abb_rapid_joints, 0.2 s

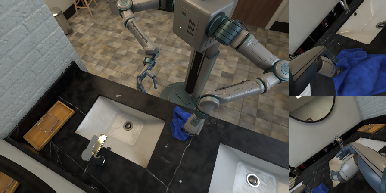R joints 90 30 74 118 -13 54 -22, 506 159 974, 17 92 -34, 98 -18 0, 48, tips 15 16 122, 21 79 123, 4 79 123, -13 80 119, -28 81 107. L joints 130 111 38 124 -115 -68 62, 448 411 824, 0 0 -100, -96 -27 0, 0, tips 15 -40 123, 20 -53 120, 4 -48 123, -12 -47 120, -28 -50 106. Torso joints 766. Camera 719 540 1643, -22 -46 -86, -83 56 -9
T_ROB_R: MoveAbsJ [90.1,30.2,73.9,118.0,-12.8,53.7,-22.2], vmax, fine, tool0;
T_ROB_R: g_MoveTo 48.4;
T_ROB_R: Set_thumb [15.0,15.5,121.8];
T_ROB_R: Set_index [21.0,78.7,123.1];
T_ROB_R: Set_middle [4.0,79.2,123.1];
T_ROB_R: Set_ring [-12.7,79.6,119.2];
T_ROB_R: Set_little [-27.8,81.1,106.6];
T_ROB_L: MoveAbsJ [130.5,111.4,37.9,124.0,-114.8,-67.8,61.8], vmax, fine, tool0;
T_ROB_L: g_MoveTo 0.0;
T_ROB_L: Set_thumb [15.2,-40.3,123.2];
T_ROB_L: Set_index [20.0,-52.6,120.4];
T_ROB_L: Set_middle [3.9,-47.8,123.1];
T_ROB_L: Set_ring [-12.4,-47.4,119.7];
T_ROB_L: Set_little [-27.6,-49.6,106.1];
Set_torso [766.3];

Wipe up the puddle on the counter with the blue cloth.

T_ROB_R: MoveAbsJ [90.1,30.1,73.9,117.7,-12.7,53.6,-22.2], vmax, fine, tool0;
T_ROB_R: g_MoveTo 48.8;
T_ROB_R: Set_thumb [14.7,15.2,122.2];
T_ROB_R: Set_index [21.0,78.8,123.1];
T_ROB_R: Set_middle [4.1,79.2,123.1];
T_ROB_R: Set_ring [-12.4,80.0,119.3];
T_ROB_R: Set_little [-28.2,80.5,106.5];
T_ROB_L: MoveAbsJ [132.4,105.1,36.0,115.0,-111.1,-62.2,57.4], vmax, fine, tool0;
T_ROB_L: Set_thumb [20.9,-80.4,97.4];
T_ROB_L: Set_index [19.9,-32.6,111.4];
T_ROB_L: Set_middle [5.4,-35.7,116.2];
T_ROB_L: Set_little [-27.6,-49.5,106.6];
